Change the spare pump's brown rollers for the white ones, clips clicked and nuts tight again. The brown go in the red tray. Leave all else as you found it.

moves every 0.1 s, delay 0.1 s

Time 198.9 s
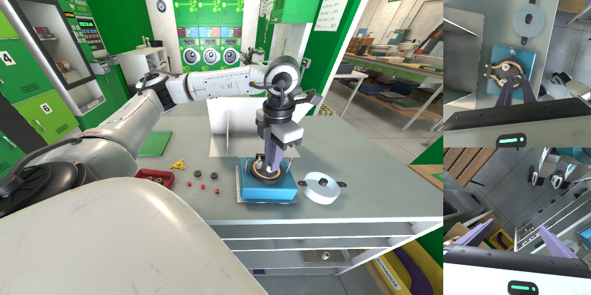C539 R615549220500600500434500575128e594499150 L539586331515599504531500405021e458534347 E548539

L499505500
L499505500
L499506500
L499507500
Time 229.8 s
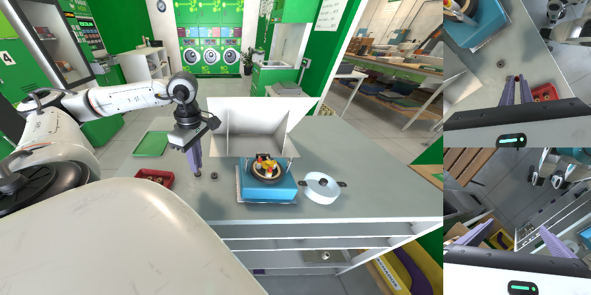C539 R615549220500600500434500575128e594498150 L483591337500600500458500409013e412538335 E548539

L548476503500491499500e550487526
L550480504501491499500e552488522
L551484504501491500500e552489518
L552488504500491500500e551490513
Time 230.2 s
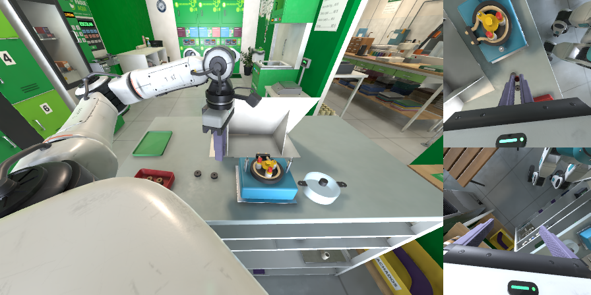C539 R615550220500600500434500575128e594498150 L504580338499600500472500404013e435533345 E548539

L552491504500491499500e550490508
L553495504501490499500e549491504
L553499504501489499500
L551507504501488499500
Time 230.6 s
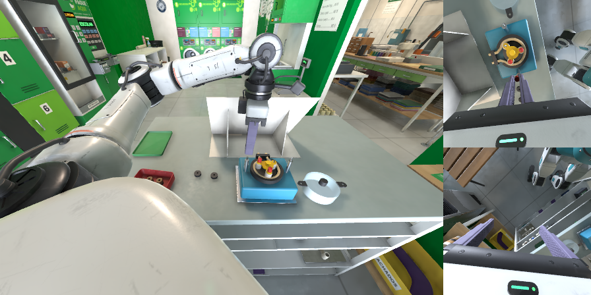C539 R615550220500600500434500575128e594498150 L527577340499600499487499401013e458529346 E548539

L546514504501487499500
L531519503501488499500
L517520502501490498500
L506514502
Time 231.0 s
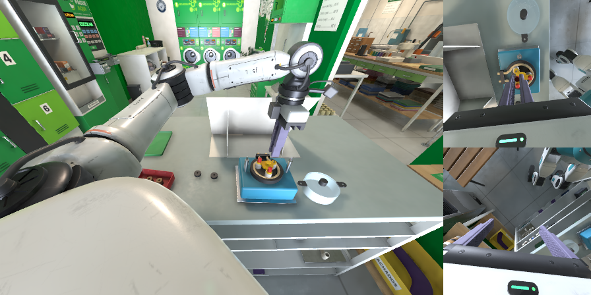C539 R615550220500600500434500575128e593498150 L544583341499600500505500400013e471530345 E548539

L501506501
L500502500500500500500
hold
L500501500
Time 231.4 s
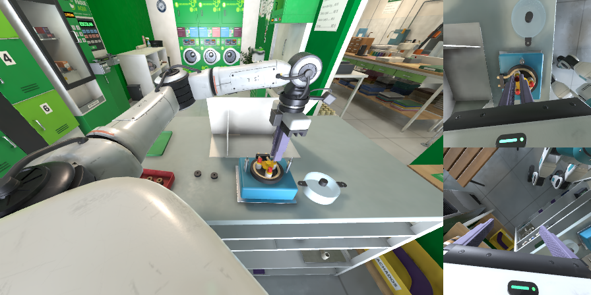C539 R615550220500600500434500575128e594498150 L545586341500600500508500400013e471531345 E548539

hold
hold
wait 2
L499501500
L499503500
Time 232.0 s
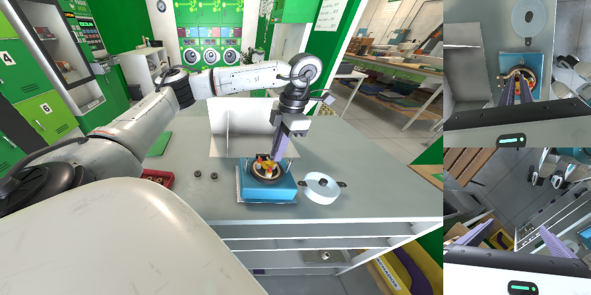C539 R615550220500600500434500575128e594498150 L545586341500600500508500400013e471531345 E548539

L500505500
L500505500
L500505500
L500506500
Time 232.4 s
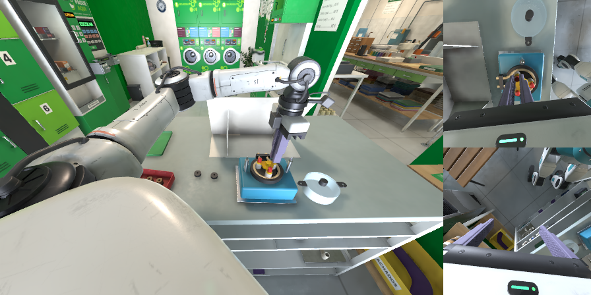C539 R615550220500600500434500575128e594498150 L545588341500600500508500400013e471532345 E548539

L500506500
L500506500
L500507500
L500510500
